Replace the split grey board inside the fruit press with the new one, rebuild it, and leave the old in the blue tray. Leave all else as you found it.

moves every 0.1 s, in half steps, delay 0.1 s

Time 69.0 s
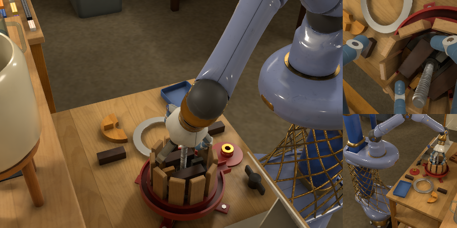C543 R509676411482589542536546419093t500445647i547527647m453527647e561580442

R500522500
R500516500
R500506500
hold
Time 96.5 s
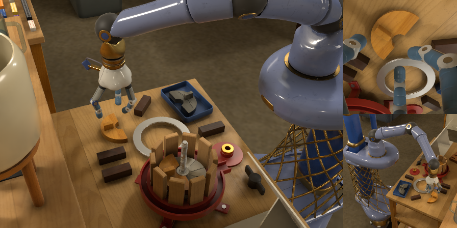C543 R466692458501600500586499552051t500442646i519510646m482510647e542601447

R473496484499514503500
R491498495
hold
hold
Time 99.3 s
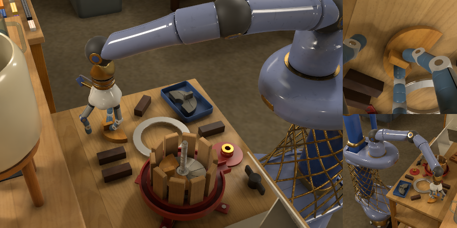C543 R461705454500600500590500544041t500442646i512506648m488506648e536614449

R500496500
R500470500
R502438499500498500500
R511410491500494500500e523450487
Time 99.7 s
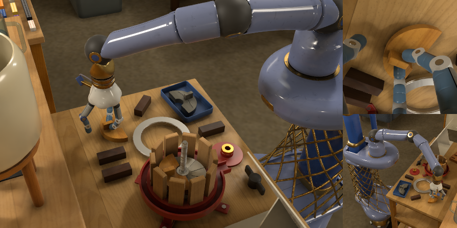C543 R461705454500600500590500544041t500442646i512506647m488506647e537613449

R524394480500484500500
R548406460502452499500
R566430448502420499500
R570446441501400497500
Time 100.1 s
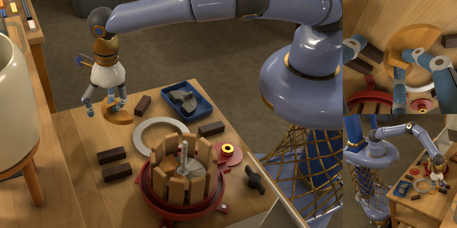C543 R466683450499600500580501560041t500442646i511506646m487507647e545598445

R567454445501392497500
R566456448501388497500
R565456446501388497500e552446498
R563458447501388497500
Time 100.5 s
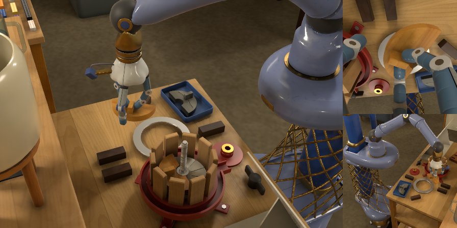C543 R481672438499600499514501599041t500442646i511506646m487507647e558582442

R563458447501388497500
R564456448501388497500
R565456446502388499500
R563458447502388499500
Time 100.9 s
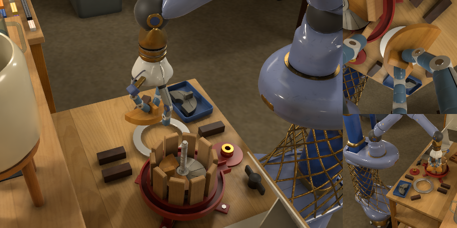C543 R496663426499600500434500575041t500442646i511506646m487507647e569571445

R563456447501388497500
R567454445501390497500
R570462441501398497500
R567500445501426497500
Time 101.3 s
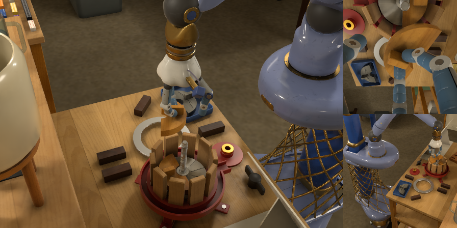C543 R510653414499600500400499499041t500442646i511505646m487507647e578562450

R557540452501454497500
R531558472499480498500
R510558493e496514478
R501536502500500500500e497510484
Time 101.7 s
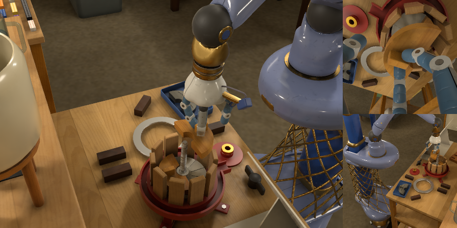C543 R522657405500600501408500461041t500442646i511505646m487507647e581562449

Re498504496
hold
hold
R500524496498508501500
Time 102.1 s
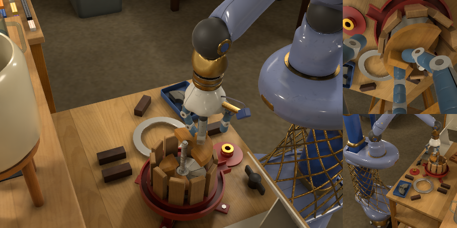C543 R522663405500600500408500460041t500442646i511505646m487507647e581564447

R499550494497516499500
R500564496
R500566500500504500500
R500560500
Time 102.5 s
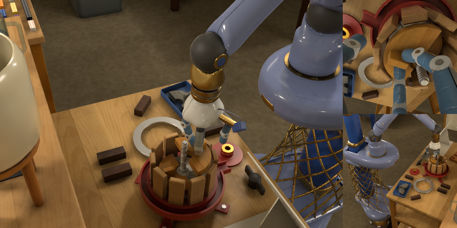C543 R522673404500600500406500467041t500442646i511505646m487507647e578567443

R500550500
R498536501
R496522500
hold
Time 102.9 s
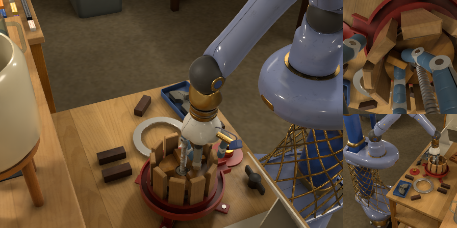C543 R522684404500600500405500467040t500442646i512505646m488507647e575572440

R500502500
hold
hold
Ri505503500m495503500
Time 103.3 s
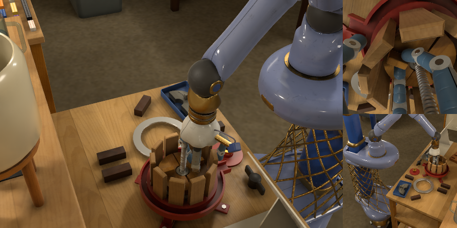C543 R522686404500600500405500467040t500442646i511505646m488507647e574572439

R500498500
hold
Ri505503500m496502500
Ri503503500m498501500
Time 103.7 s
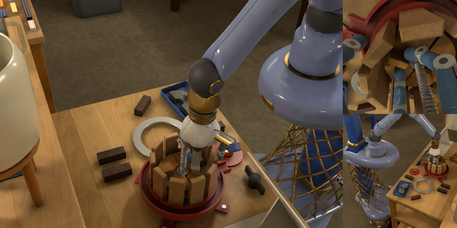C543 R522686404500600500405500467047t500442646i516507646m483509647e574572439

hold
hold
hold
hold
R500472500t500514500i520512500m480512499
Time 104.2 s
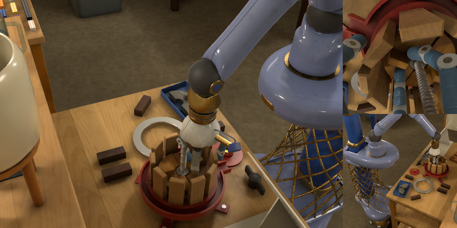C543 R522686404500600500405500467051t500442646i518510646m482510647e574572439

R500438500t500508500i525515500m475514499
R500406500t500499500i526516500m474515500
R496388500t500491500i518511500m482510500
R478388504501508497500i510506500m490506500
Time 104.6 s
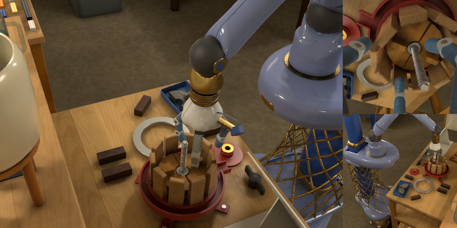C543 R522670403500600499405500467085t500447647i543525647m457525647e578567443

R453408508504520494500
R418464513503550483500
R391522517501582473500
R378550521497598469500
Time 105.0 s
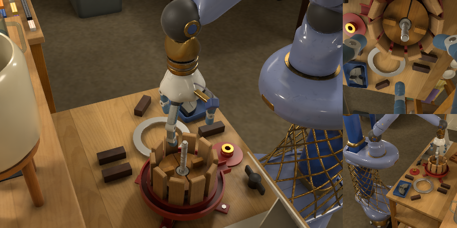C543 R509656406509600499400508495099t500442647i550529647m450529647e574568446

R381556524490602469500
R388566525485604472500
R398576523479602474500
R418592518476588482500
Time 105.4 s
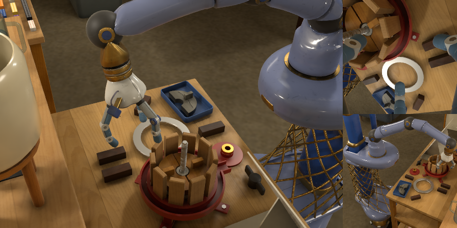C543 R484669409525595479429532563099t500442647i550529647m450529647e546592447

R439604515478570490500
R467592509487542495500e479540512
R486568504
R494538501
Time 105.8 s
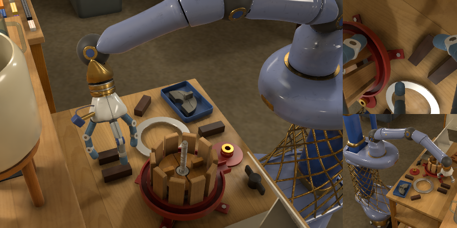C543 R473688411519589459464545581099t500442647i550529647m450529647e536606454

R496512502499502503500
hold
R502500499
R502502499
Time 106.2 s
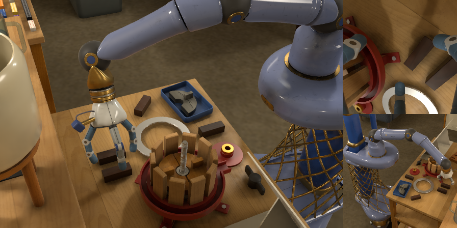C543 R472691411518589458464546582099t500442647i550529647m450529647e535608454

R500518500
R500536500
R500550500500502500500
R502554499
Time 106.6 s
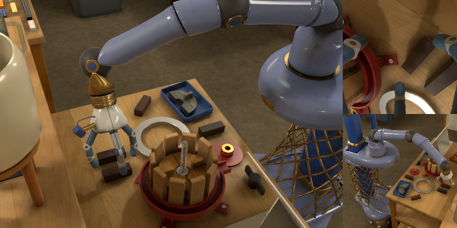C543 R472696411518589458464545582099t500442647i550529647m450529647e535610454

R502542499
R500528500
hold
R500502500
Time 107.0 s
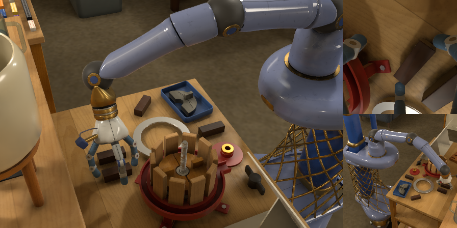C543 R472705411518589458465545582099t500442647i550529647m450529647e533616454

hold
hold
Ri494496500m506497500
hold
Rm505497500
